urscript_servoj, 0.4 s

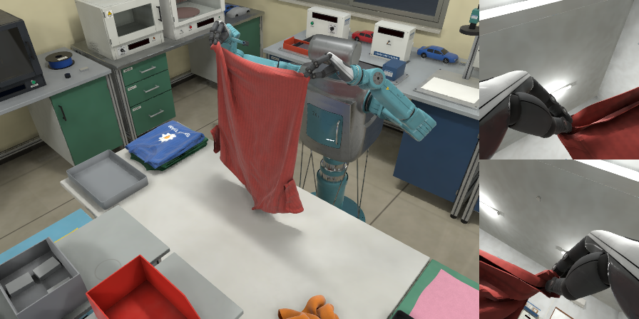R joints 118 52 -59 93 59 -30 36, 603 -217 668, 86 43 -28, 25 13 96, 0, tips 16 39 125, 21 52 126, 4 46 125. L joints 118 52 -61 91 68 -26 29, 603 208 666, 82 -50 -28, -24 15 -96, 0, tips 14 -40 125, 21 -45 124, 5 -51 125. Torso joints 252. Base. Camera 1555 869 1204, -56 -57 -60, -70 72 -4
servoj([2.0572, 0.9158, -1.0339, 1.6264, 1.0230, -0.5282, 0.6329]) # right
rq_move(255) # right
set_thumb([0.016, 0.039, 0.125]) # right
set_index([0.021, 0.052, 0.126]) # right
set_middle([0.004, 0.046, 0.125]) # right
servoj([2.0642, 0.9107, -1.0603, 1.5907, 1.1824, -0.4579, 0.5085]) # left
rq_move(255) # left
set_thumb([0.014, -0.040, 0.125]) # left
set_index([0.021, -0.045, 0.124]) # left
set_middle([0.005, -0.051, 0.125]) # left
set_torso([0.252])
set_base([0.000, 0.000, 0.0000])

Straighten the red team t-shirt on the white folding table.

servoj([2.1603, 0.8118, -1.0716, 1.4387, 1.0287, -0.4687, 0.5903]) # right
set_thumb([0.020, 0.072, 0.109]) # right
set_index([0.019, 0.030, 0.115]) # right
set_middle([0.006, 0.037, 0.119]) # right
servoj([2.1564, 0.7964, -1.0717, 1.4192, 1.1218, -0.4416, 0.5154]) # left
set_thumb([0.019, -0.074, 0.109]) # left
set_index([0.019, -0.028, 0.115]) # left
set_middle([0.005, -0.040, 0.120]) # left
set_torso([0.251])
